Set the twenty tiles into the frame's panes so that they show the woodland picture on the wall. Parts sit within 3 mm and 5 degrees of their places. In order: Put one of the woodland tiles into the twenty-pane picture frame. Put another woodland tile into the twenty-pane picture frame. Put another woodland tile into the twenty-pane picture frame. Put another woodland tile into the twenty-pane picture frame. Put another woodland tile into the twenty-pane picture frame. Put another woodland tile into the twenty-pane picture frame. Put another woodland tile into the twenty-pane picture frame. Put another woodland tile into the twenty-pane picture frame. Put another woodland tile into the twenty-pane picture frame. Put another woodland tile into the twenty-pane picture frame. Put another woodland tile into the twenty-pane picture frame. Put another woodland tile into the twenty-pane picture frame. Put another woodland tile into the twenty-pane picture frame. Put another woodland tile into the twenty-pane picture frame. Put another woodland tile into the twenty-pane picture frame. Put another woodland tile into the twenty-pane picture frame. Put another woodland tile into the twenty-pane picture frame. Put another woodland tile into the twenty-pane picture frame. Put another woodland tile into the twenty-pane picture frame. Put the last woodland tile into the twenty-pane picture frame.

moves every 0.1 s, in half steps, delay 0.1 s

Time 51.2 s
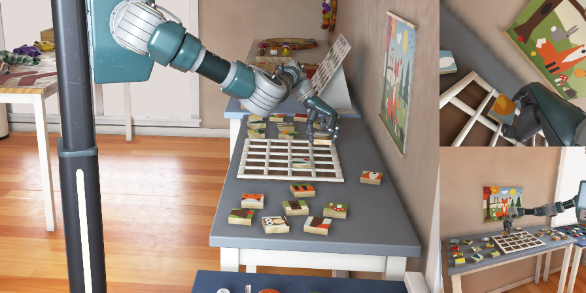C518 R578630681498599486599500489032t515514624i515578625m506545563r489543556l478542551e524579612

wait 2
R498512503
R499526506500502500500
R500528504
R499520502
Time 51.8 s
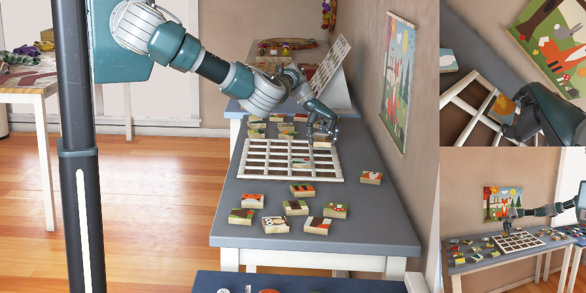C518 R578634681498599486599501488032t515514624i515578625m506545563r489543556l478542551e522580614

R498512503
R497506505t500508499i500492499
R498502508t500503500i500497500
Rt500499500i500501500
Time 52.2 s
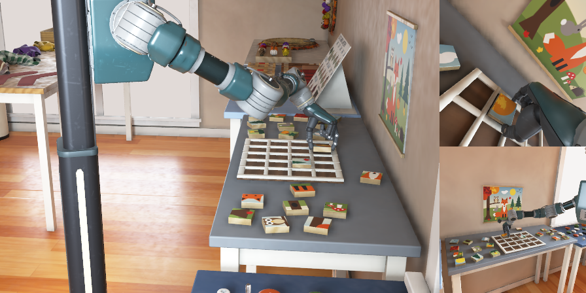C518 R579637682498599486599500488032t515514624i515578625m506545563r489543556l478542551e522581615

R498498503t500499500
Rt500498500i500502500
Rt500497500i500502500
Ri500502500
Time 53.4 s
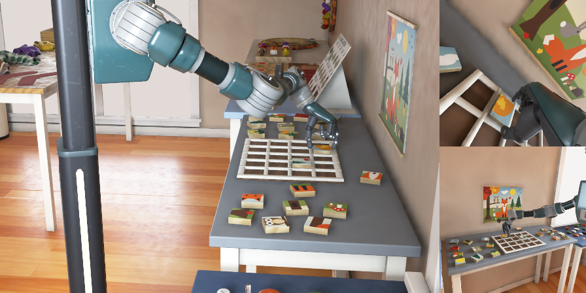C518 R578634683499599486599500489037t515511624i515582626m506544573r490541563l478540557e522580615

R486464529503478499500t500498500i500503500m500500501
R475470557504458500500r500500502l501500501e508486502
R464480581506440501500t500498500e505486507
R457490597508428502500r500499501e501490514
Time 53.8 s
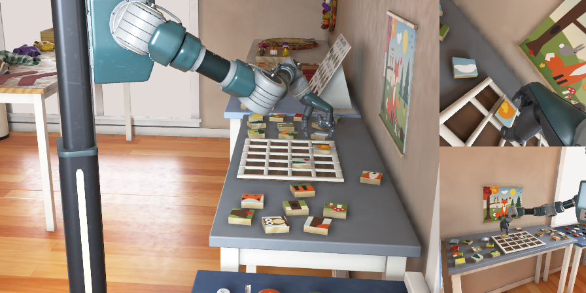C518 R573628696502599490597500524040t515509624i515585626m506544574r490541565l478540559e524577615

R453496604510422503500l501499501e497492521
R453502604509420505500
R457508602509422505500e493482544
R462514589509432505500e496470548
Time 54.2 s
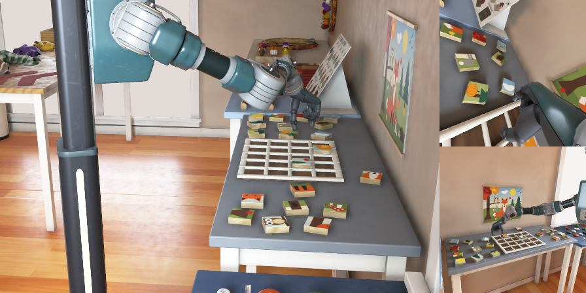C518 R565629719502600497569501573041t515508624i515585626m506544574r490540566l479539560e523575622

R472516571507446504500e492472551
R479514550505462503500e491478545
R484510532503476502500e491484532
R492502514502488501500e496488519
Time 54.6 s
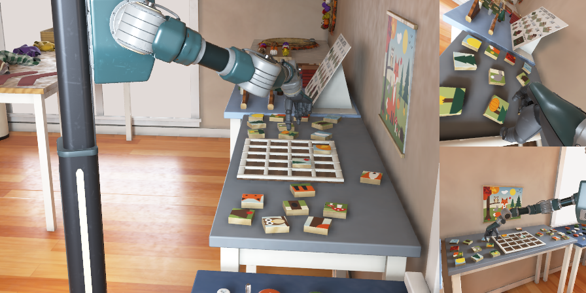C518 R561632729501600500548500587041t515508624i515585626m506544574r490540566l479539560e522569631

R495502504e499490511
hold
R498498499500500500500
hold
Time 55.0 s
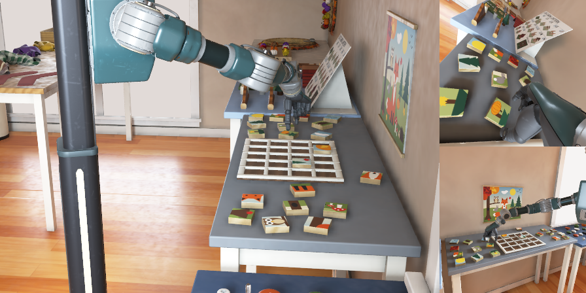C518 R561632729500600500548500588041t515508624i515585626m506544574r490540566l479539560e522568632

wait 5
R497500496
hold
hold
R497498501
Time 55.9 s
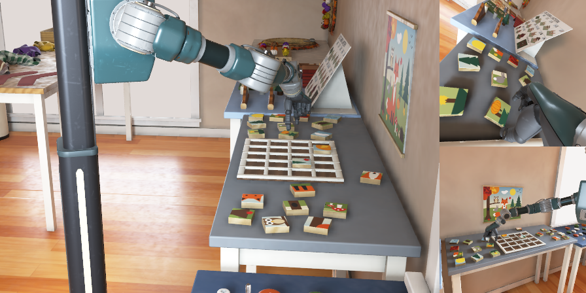C518 R561632728500600500548500588041t515508624i515585626m506544574r490540566l479539560e522568631

R497502501
R500520500500498500500
R501540498500496500500t500503500i500498500
R500540500t500505500i500496500
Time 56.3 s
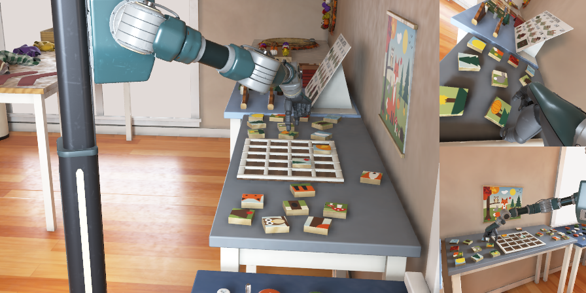C518 R562636728500600500546500589040t515509624i515585626m506544574r490540566l479539560e520570633

R498528499i500496500
R498512499t500504500i500495500
Rt500503500i500495500
Rt500503500i500495500
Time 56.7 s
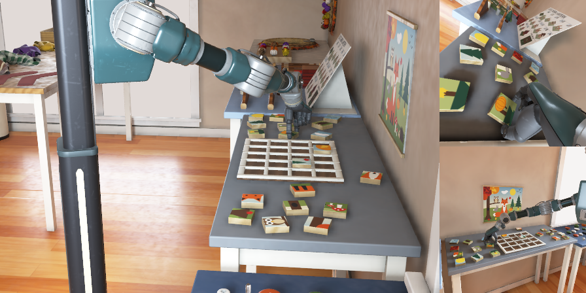C518 R562640729500600500546500589033t515513624i515580626m506544574r490540566l479539560e519572634

Rt500501500i500498500
Rt501506499i501495499m500500498r500500499l500501499
Rt501510499i501491499m500500497r500500497l500500497
R498496499m500500497l501500497
R497480501t500511499i500489499m500500497r500500497l501500497
R497460498m500500497r500500497l501501497
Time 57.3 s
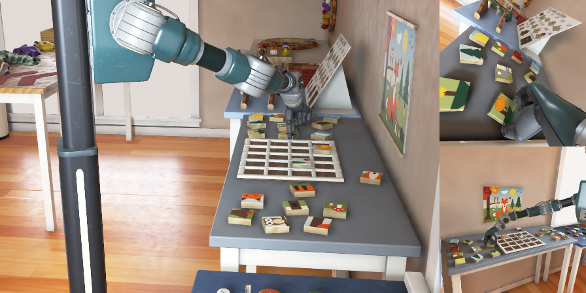C518 R562640729500600500546500589032t515514624i515579625m506544571r490540563l479539557e519571634

R494446483500498500500i501489499m500500497
R491442463501494498500m500500497r500500497l500500498
R486454430499490497500m500500497r500501497l500500498e546482413
R480470404497486496500e544486389
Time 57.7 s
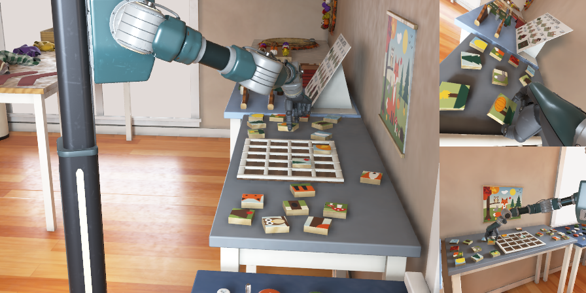C518 R561629724501600500544499590031t515514624i515579625m506544568r490540560l479540554e527568621

R476484383496484495500m500500497r500501497l500501498e535494375
R472494374497482494500e523498369
R471498372498482495500e511498366
R471500372497482496500t501511499m500501498r500501499l500501499e501492372
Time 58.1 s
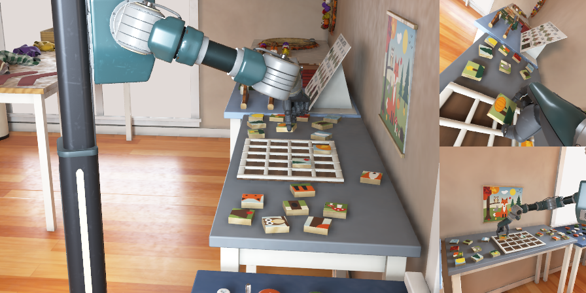C518 R556626699506600499533499594032t515514624i515579625m506544564r490541557l478541552e531567593

R473504373496480495500e491488376
R473506375497480494500e482486380
R473514380498482495500r500502499e475484385
R476518391497484496500e470486398
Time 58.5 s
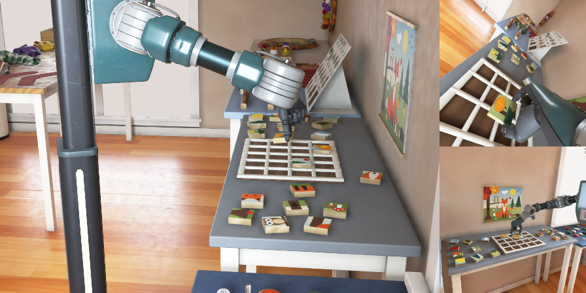C518 R550626672511599498520499598032t515514624i515579625m506545563r490542556l478541551e527564567

R481520416497488496500e471492424
R487516442499492497500e478492449
R492510470e488494473
R494504490
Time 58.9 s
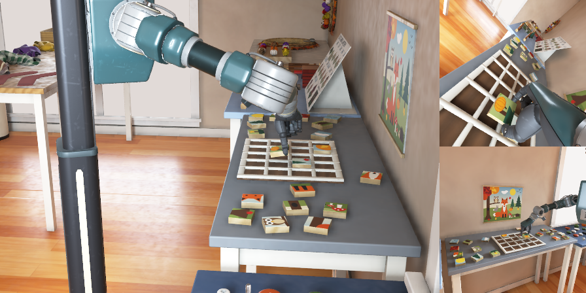C518 R546630655514599499512500599032t515514624i515579625m506545563r490543556l478541551e522562555

R497500501499498502500
hold
hold
R497500501
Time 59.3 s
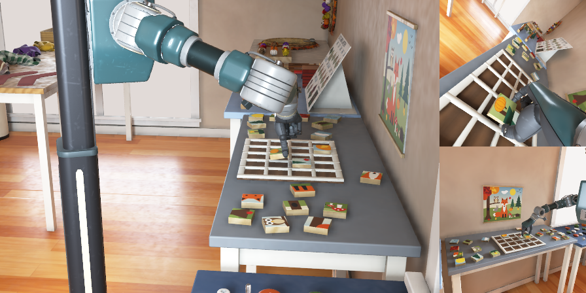C518 R546630655513599499511500599032t515514624i515579625m506545563r490543556l478541551e523562555

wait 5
R496500503
hold
hold
hold
R497512505500498500500
R496524507500496500500
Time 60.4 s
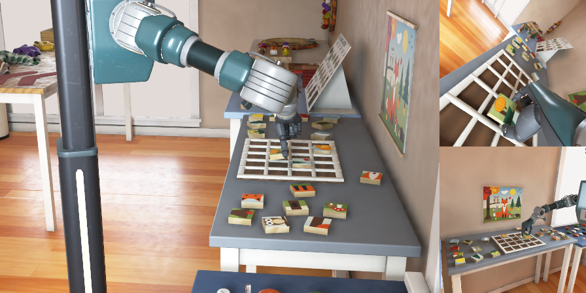C518 R546631655513599499511500599032t515514624i515579625m506545563r490543556l478541551e523562555

R495528504
R496522503
R495514502
R493506501t501508499i500492499
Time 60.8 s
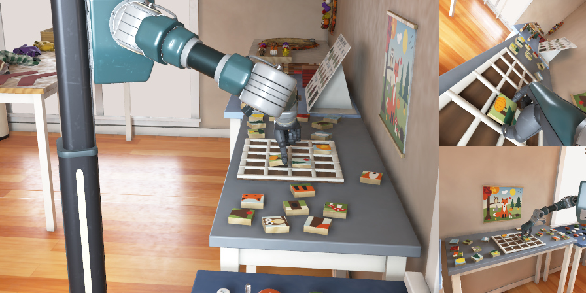C518 R545636656513599499509500600032t515514624i515579625m506545563r490543556l478541551e522565557

R493502501t500503500i500497500
R493500501t500499500i500501500
R495500502t500499500
Rt500498500i500502500
